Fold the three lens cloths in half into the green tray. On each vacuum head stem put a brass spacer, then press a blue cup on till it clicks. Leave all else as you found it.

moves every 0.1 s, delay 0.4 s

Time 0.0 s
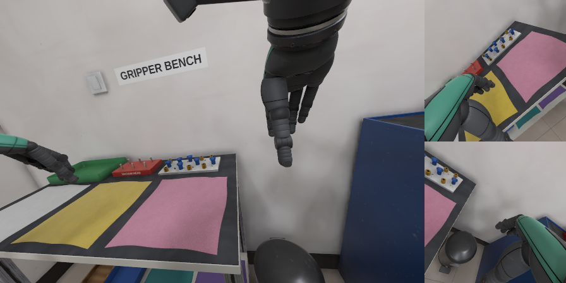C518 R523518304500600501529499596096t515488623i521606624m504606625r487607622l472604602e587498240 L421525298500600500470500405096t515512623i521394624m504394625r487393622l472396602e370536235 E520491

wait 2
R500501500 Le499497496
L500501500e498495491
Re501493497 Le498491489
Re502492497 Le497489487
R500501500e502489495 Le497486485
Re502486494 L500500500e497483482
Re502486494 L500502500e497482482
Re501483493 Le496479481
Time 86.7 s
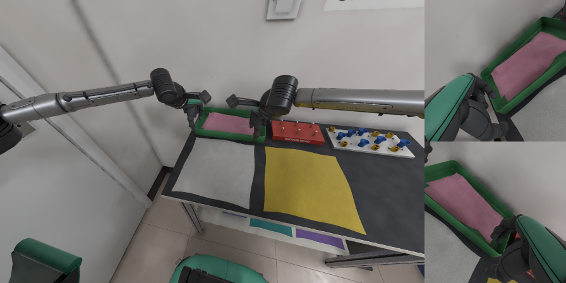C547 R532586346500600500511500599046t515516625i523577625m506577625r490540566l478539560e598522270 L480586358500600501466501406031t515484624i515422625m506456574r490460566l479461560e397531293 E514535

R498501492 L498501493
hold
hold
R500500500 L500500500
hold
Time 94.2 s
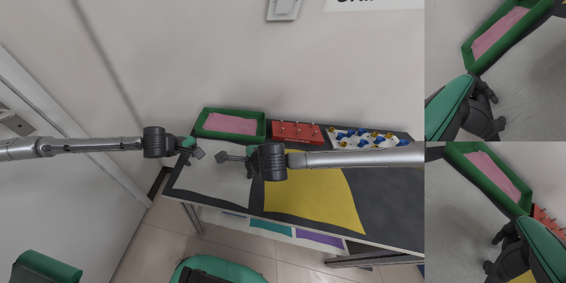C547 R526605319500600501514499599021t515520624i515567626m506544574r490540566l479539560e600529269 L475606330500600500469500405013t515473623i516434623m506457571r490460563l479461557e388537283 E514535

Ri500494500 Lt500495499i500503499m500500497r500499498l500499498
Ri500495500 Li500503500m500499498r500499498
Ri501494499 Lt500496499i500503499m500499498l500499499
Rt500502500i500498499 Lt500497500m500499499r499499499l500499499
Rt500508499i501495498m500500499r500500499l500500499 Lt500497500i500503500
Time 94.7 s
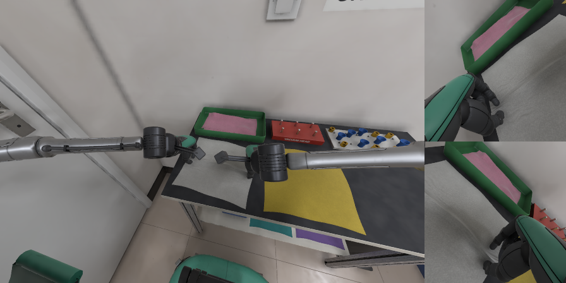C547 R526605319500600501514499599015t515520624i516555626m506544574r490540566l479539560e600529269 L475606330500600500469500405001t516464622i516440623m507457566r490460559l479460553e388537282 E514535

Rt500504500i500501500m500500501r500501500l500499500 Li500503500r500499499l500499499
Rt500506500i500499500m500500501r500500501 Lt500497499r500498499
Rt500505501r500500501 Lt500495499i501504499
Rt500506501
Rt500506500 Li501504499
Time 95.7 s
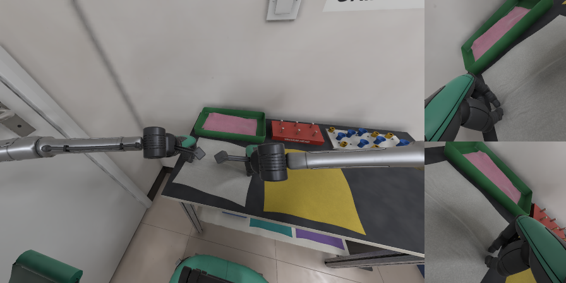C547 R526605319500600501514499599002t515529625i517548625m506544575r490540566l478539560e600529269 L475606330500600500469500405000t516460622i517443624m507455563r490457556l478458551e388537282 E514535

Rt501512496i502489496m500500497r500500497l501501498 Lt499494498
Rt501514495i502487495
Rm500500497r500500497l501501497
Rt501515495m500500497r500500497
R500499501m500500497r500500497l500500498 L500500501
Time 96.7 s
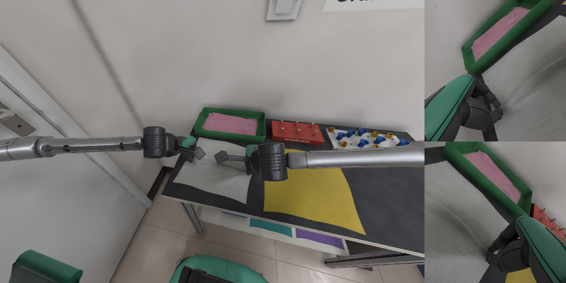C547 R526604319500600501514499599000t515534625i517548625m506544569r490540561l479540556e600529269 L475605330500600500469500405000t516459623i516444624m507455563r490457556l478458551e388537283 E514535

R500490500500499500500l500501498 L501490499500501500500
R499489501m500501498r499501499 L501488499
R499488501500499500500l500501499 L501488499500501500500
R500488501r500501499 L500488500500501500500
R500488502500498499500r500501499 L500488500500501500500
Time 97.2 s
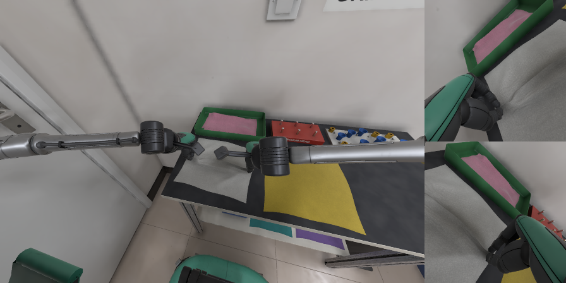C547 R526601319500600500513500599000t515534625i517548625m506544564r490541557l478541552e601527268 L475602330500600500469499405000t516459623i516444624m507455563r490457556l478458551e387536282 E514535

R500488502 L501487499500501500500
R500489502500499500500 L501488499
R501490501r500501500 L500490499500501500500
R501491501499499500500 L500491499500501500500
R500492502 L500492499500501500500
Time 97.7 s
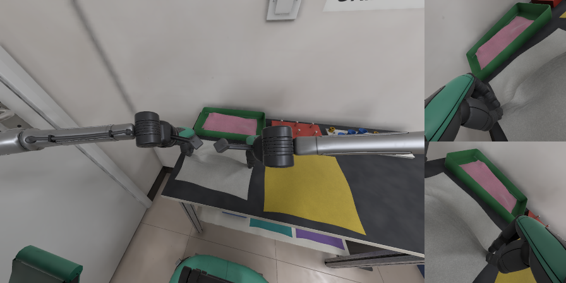C547 R525595320500600500510500599000t515534625i517548625m506545563r490542556l478542551e601524268 L475596330500600500467500406000t516459623i516444624m507455563r490457556l478458551e386535281 E514535

R500493502500499500500 L501493500
R500494501 L500494500500501500500
R500496500 L500496500
hold
hold
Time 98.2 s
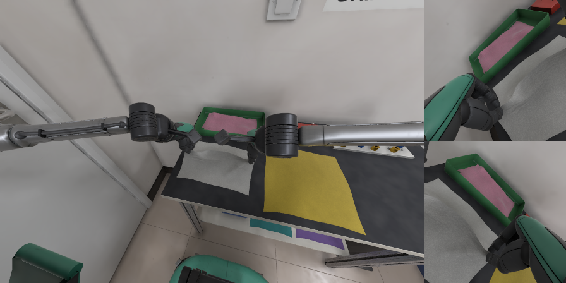C547 R525590321500600499509501600000t515534625i517548625m506545563r490543556l478542551e602522267 L475591330500600500465500406000t516459623i516444624m507455563r490457556l478458551e386533280 E514535

hold
R500499500 L500499499
R500496500 L500496499
R500493500 L500493500
R501491500 L500491500
R501490500 L500490500
R500490501 L501489501
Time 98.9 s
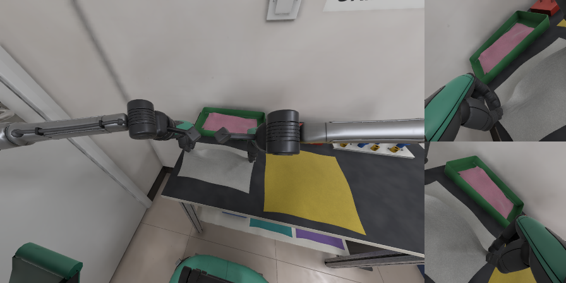C547 R525589321500600500508500600000t515534625i517548625m506545563r490543556l478542551e602521266 L476590330500600500464500407000t516459623i516444624m507455563r490457556l478458551e386533280 E514535

R500490501 L501489501
R500489501 L501489501
R501488501 L500489501
R501488502 L500488501
R501488502 L501487502
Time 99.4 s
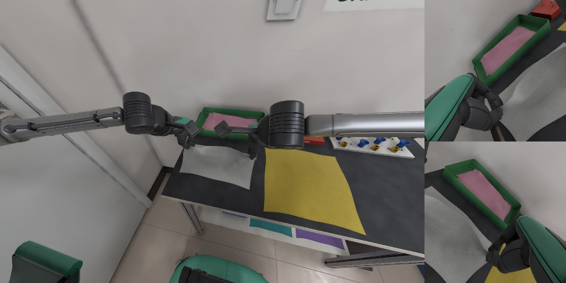C547 R526584321500600500508500600000t515534625i517548625m506545563r490543556l478542551e602520266 L476585330500600500464500407000t516459623i516444624m507455563r490457556l478458551e386532280 E514535

R501487502500500501500 L502487503500500499500
R501486503 L502486503
R501486504 L501486503
R501486504 L501486504e503493503
R502487505 L502487505
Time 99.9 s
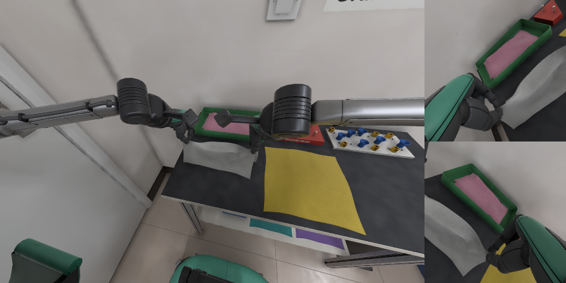C547 R526578322500600500508500600000t515534625i517548625m506545563r490543556l478542551e603517265 L476579331500600500465500406000t516459623i516444624m507455563r490457556l478458551e386531280 E514535

R503487507 L503486506
R503486510 L503486509
R504485512 L504485511
R504486514 L504485514
R505487516 L505487516
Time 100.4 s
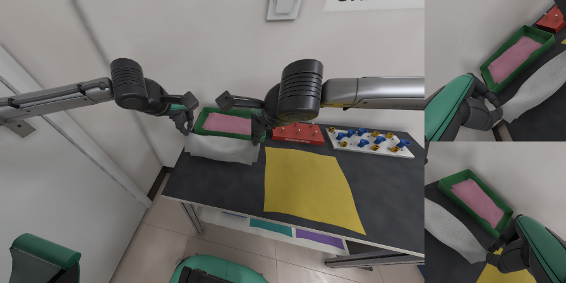C547 R527571324499600500508500600000t515534625i517548625m506545563r490543556l478542551e603515264 L477572333500600500465500407000t516459623i516444624m507455563r490457556l478458551e387528282 E514535

R505489517e497494501 L505489518
R505491518 L505491518
R505494517 L505493517
R505496516i502488495 L505496516
R505498516 L504498516
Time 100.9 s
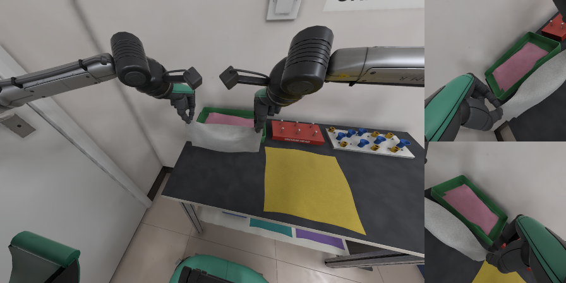C547 R528564331499600500508500600000t515534625i517548625m506545563r490543556l478542551e602513264 L479565339500600500465500407000t516459623i516444624m507455563r490457556l478458551e390526286 E514535

R505499516 L504499516
R504499515 L504499515
R504499515 L504499514e507497506
R504499514 L504499514e508495506
R504499513 L504499514
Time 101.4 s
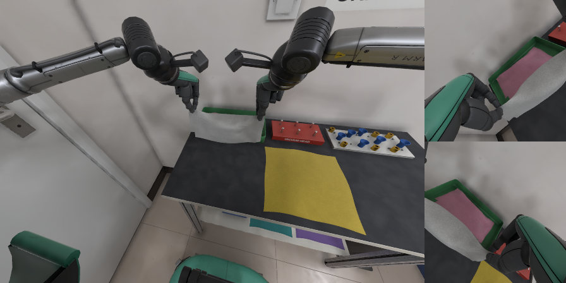C547 R531561340499600500508500600000t515534625i517549625m506545563r490543556l478542551e600512266 L481562348500600500465500407000t516459623i516444624m507455563r490457556l478458551e395525290 E514535

R503499512 L503499513
R503500512 L503499512
R503499512 L503499511
R503499511 L503500510
R503500510 L502500510
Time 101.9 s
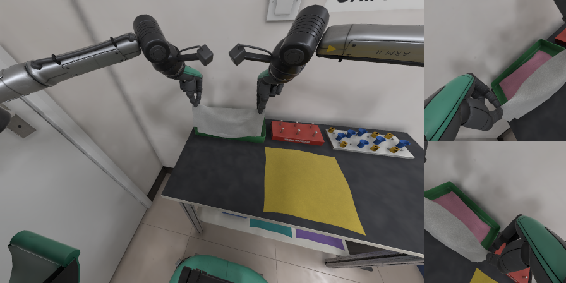C547 R533561348499600500508500600000t515534625i517549625m506545563r490543556l478542551e598513268 L483562357500600500464500407000t516459623i516444624m507455563r490457556l478458551e399524294 E514535

R502500509 L502499510
R502499509 L502499509
R502499508 L502499508
R502500508 L503499507
R502500507 L502499507
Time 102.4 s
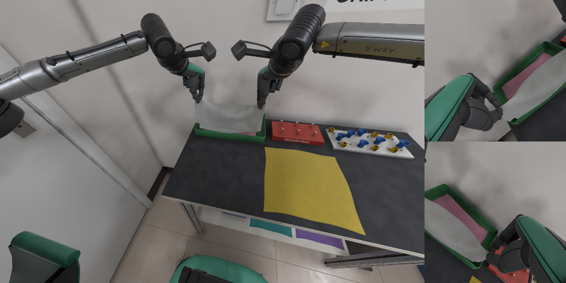C547 R535561354499600500508500600000t515534625i517549625m506545563r490543556l478542551e595514270 L485562363500600500465500406000t516459623i516444624m507455563r490457556l478458551e402524297 E514535

L501500505
hold
R500499500
L500499499
hold
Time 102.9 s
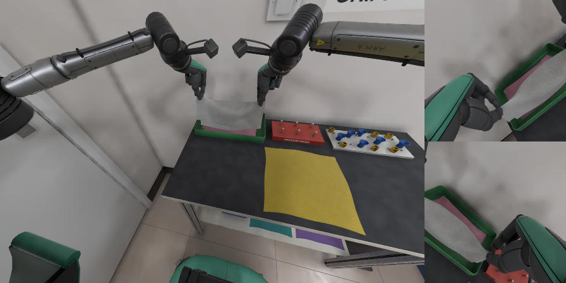C547 R536561358499600500508500600000t515534625i517549625m506545563r490543556l478542551e594514272 L486562367500600500464500407000t516459623i516444624m507455563r490457556l478458551e405524299 E514535

hold
hold
hold
hold
hold
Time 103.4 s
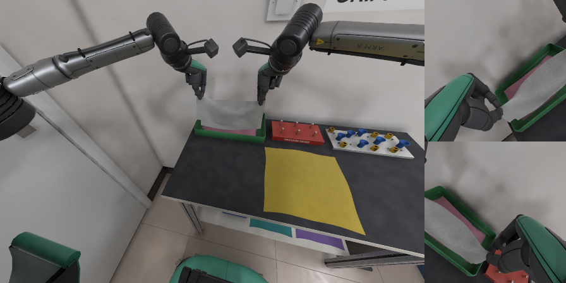C547 R536561359499600500508500600000t515534625i517549625m506545563r490543556l478542551e593515272 L486562368500600500465500406000t516459623i516444624m507455563r490457556l478458551e405524299 E514535

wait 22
R500503499500500499500 L500502500
R500507499 L501505500
R500509499 L501507500
R500508500 L501507500
R501508499 L501507501
R500509499 L501507501
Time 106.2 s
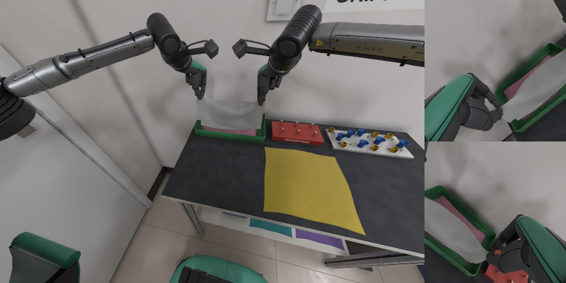C547 R536561359500600500508500600000t515534625i517549625m506545563r490543556l478542551e593515272 L486562368500600500465500406000t516459623i516444624m507455563r490457556l478458551e405524299 E514535

R500509499 L501507500
R500509500 L500508500
R500510500 L500508501
R500511500 L500508501
R500511499 L500509500
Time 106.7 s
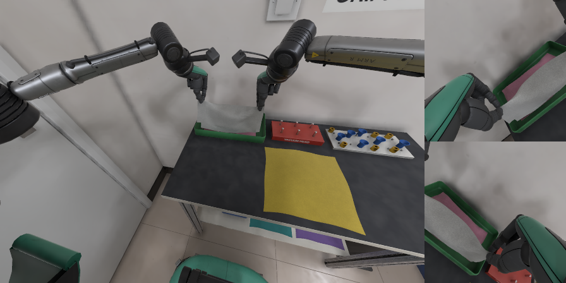C547 R536566358500600500508500600000t515534625i517549625m506545563r490543556l478542551e594516272 L486566368500600500465500407000t516459623i516444624m507455563r490457556l478458551e406526299 E514535

R501511500 L500510500
R501511501 L500509501
R500510502 L501508502
R501508504 L501508504e503499502
R502507507 L502508506
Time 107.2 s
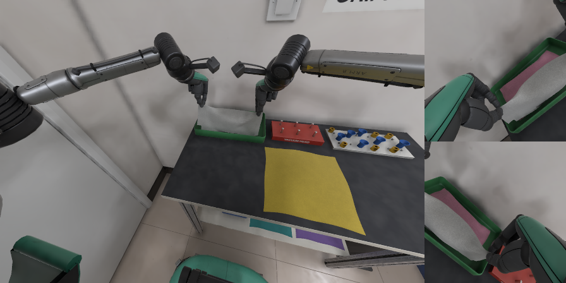C547 R536572358500600500508500600000t515534625i517549625m506545563r490543556l478542551e594519272 L487571368500600500465500406000t516459623i516444624m507455563r490457556l478458551e406528299 E514535

R502507509 L502508508
R502506509 L501509508
R502506507501500500500 L501510506
R502506506502500500500 L501510505501500500500
R502507507502500500500 L502510506502500499500
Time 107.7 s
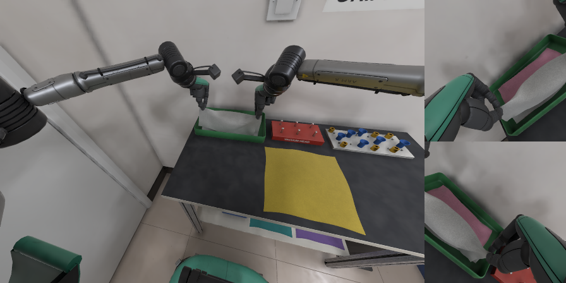C547 R537577361500600500508500600000t515534625i517549625m506545563r490543556l478542551e593521273 L487576370500600500465500407000t516459623i516444624m507455563r490457556l478458551e407528300 E514535

R502507508502501500500 L502510508503500499500
R502508510503500499500 L502510509503500499500
R502507511504500499500 L502509511503500499500
R503507511504500500500 L503509512503500499500
R503508511504500500500 L503509512504500499500
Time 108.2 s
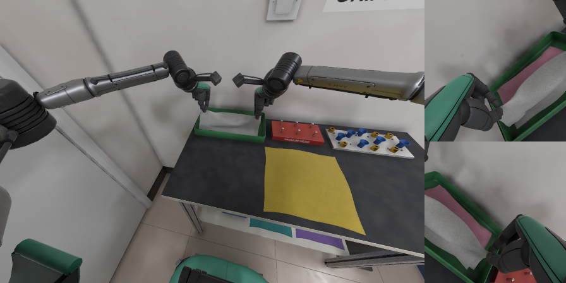C547 R538581365500600502508498600000t515534625i517549625m506545563r490543556l478542551e592523275 L488581374501600502464502407000t516459623i516444624m507455563r490457556l478458551e409530301 E514535

R504509512504500500500 L503509512504500498500
R503508512504500500500 L502509512504500498500
R503508510504500499500 L502509512504500498500
R502509509504500499500 L503509511504500499500
R502509509504500500500 L502508509504500499500
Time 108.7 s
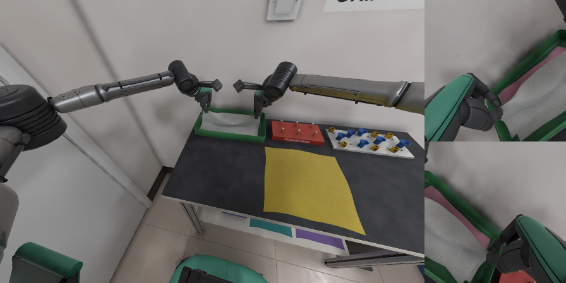C547 R539585371501600508508492599000t515534625i517549625m506545563r490543556l478542551e590526276 L489586380503600507464508407000t516459623i516444624m507455563r490457556l478458551e411533303 E514535

R502508509504500500500 L502509508504500499500
R502508508504500500500 L502509508503500498500
R502509507504500499500 L502508507503500498500
R502509506503500499500 L501508507503500499500e504501502
R502508506503500500500 L501508506503500499500
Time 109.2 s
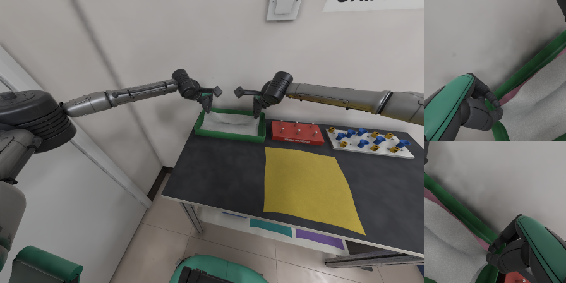C547 R540589377501599515508485599000t515534625i517549625m506545563r490543556l478542551e588529277 L491591386505599514464515408000t516459623i516444624m507455563r490457556l478458551e413536304 E514535

R502508506503500500500 L501507506503500499500
R502508506503500500500 L501507505503500499500
R501508505503500500500 L501506505503499499500
R501507504503500500500 L502506504503500499500
R501507504503500499500 L501507504503500499500
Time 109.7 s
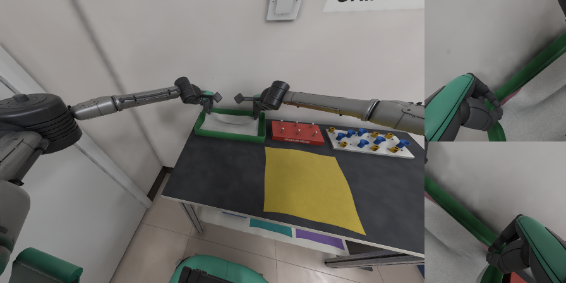C547 R541594381502598520508480598000t515534625i517549625m506545563r490543556l478542551e586533278 L492596390508598519465520409000t516459623i516444624m507455563r490457556l478458551e415538304 E514535

R501507505503500499500 L501506505
R500507504503500500500 L501506504502500499500
R501506504 L501506503502500499500
R501504502 L500504502
R500501501501500500500 L500501501501500500500
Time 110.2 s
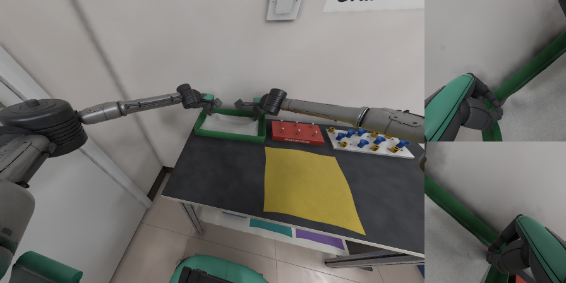C547 R542598384503597525508475596000t515534625i517549625m506545563r490543556l478542551e585536279 L492599393509597523465525410000t516459623i516444624m507455563r490457556l478458551e416541305 E514535

hold
hold
hold
R500500499t501515496i502488495
Rt501510497i501495498m500499502r500499502l501499501 L499499500t500499499i501503499m500500502r500501502l500501501
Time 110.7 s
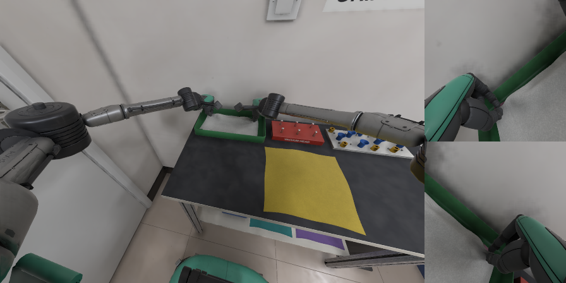C547 R542600386503596528508472596000t515534625i517549625m506545563r490543556l478542551e584538279 L493601395510596526466527410000t516459623i516444624m507455563r490457556l478458551e417543305 E514535

Rt500500499i499508501m500500506r500497504l501497503 Lt499508501i499495501m500501504r500501504l501502505
Rt500493499i498516500m500499510r500498508l500499505 Lt499513502i499491501m500501509r500503507l500501506
Rt500491500i498517500m500499509r500499505l500499504 Lt499513502i498490501m500501506r500502507l501502507
Rt500493500m500499504 Lr500501505
R500498499i499504500m500500502r500500502l500500502 L500499500t500503500i500498500m500500502
R500497499l500500502 L500498500r500500502
R500495500r500500502 L500495500m499500502r500500501
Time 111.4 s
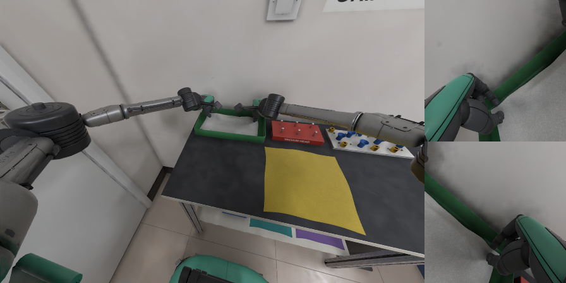C547 R542601385503596528508472596005t515532624i516559625m506544571r490540562l478540555e584538279 L492601395510596526466527410006t515468624i516437625m507457570r490459562l478460556e417543305 E514535

R500494500r500500502l500500501 L500493500m499500502
R500491500499500500500l501500501 L500491499499500500500
R500489499497500501500 L500490498498500501500
R500487498496501501500 L500487498497500501500
R500485497496501500500l500499501 L499485497496500501500
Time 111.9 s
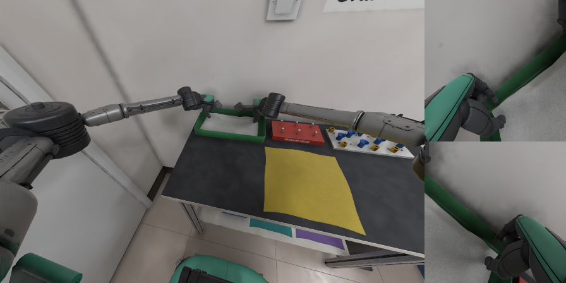C547 R542599385503596528508472596013t515527624i515566625m506543574r490541565l478540558e584538279 L492600395510596526466527410012t515473624i515434625m506457573r490460566l479461559e417543305 E514535

R499484496496500500500 L499483496496500502500
R499484495495500500500 L499484495495500502500
R499485495495500501500 L499485495495500502500
R498487495495500501500 L499487495496500502500
R499493497 L500492497
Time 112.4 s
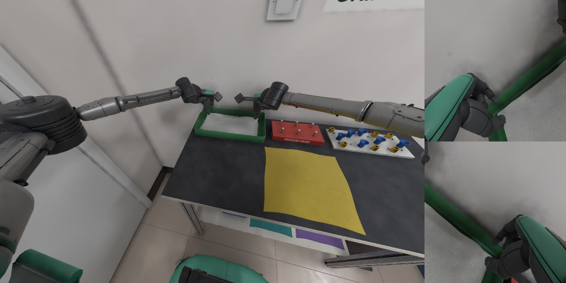C547 R542594384502597523509477597013t515527624i515566625m506543574r490540566l479539559e584534279 L492595394509597522465523409012t515473624i515434625m506457574r490460566l479461559e417539305 E514535

L500497499499500500500e501495501
hold
R500499500
hold
hold
